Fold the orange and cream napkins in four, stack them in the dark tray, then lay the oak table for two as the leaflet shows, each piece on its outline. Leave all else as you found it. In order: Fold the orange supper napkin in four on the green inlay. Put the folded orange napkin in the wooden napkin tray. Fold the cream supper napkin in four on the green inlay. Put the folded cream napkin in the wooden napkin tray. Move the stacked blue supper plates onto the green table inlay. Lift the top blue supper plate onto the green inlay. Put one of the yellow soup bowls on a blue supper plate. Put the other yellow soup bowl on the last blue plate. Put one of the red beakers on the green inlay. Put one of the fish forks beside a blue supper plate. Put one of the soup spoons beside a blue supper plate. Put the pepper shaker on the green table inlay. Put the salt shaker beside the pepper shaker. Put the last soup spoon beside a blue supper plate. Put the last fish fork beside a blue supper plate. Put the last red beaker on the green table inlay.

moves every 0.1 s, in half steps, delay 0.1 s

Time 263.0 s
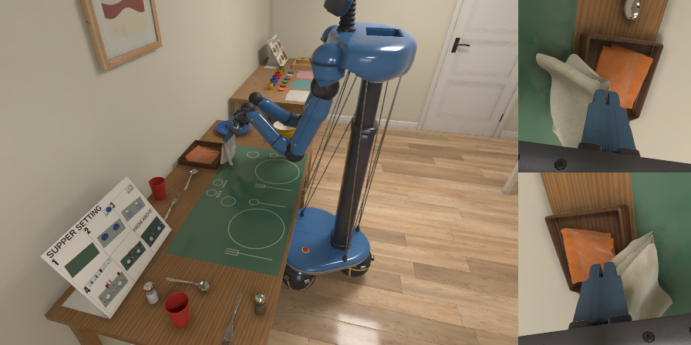C535 R462699651445582515579557478003e563689649 L452698615445582515421443522002e540690565

Re480532497 Le482532511
Re481532497 L500498500500500500500e482532511
Re479532498 Le483532513
Re479532498 L500500500e483530513
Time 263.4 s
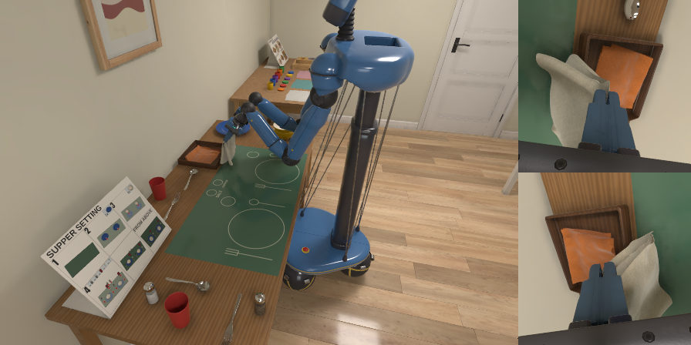C535 R462699651445582515579557478003e559697648 L452698615445582515421443522002e537697568

Re477528498 Le481530514
Re479528498 Le481528514
R500500500e481524497 Le482524511
Re485520498 Le486518510
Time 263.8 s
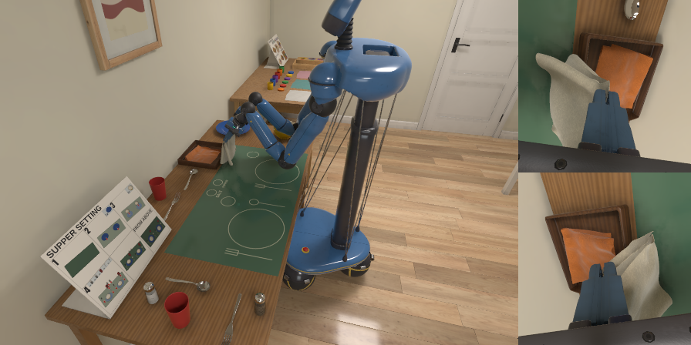C535 R462698651445582515579557478003e554703648 L452699615445582515421443522002e533703571

Re489514499 L500500500e490514507
Le493510504
hold
hold
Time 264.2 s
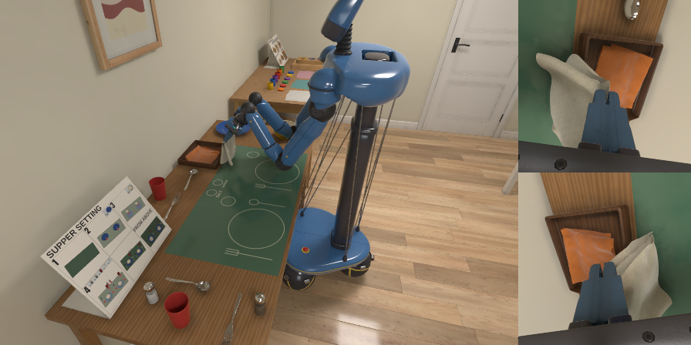C535 R462699651445582515579557478003e551706647 L452699615445582515421443522002e530707573

hold
hold
R496502501 L496502501
R490502503 L488504503
R481504507501500502500 L478504504
